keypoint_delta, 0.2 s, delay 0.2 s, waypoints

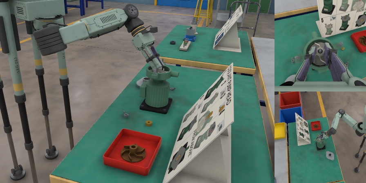R 100 388 1058, 54 75 -39, -59 0 -81, 25. Base. Camera 585, 1 44 90, 100 -3 0

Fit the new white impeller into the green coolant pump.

R501500499510502515489502487 B500500500
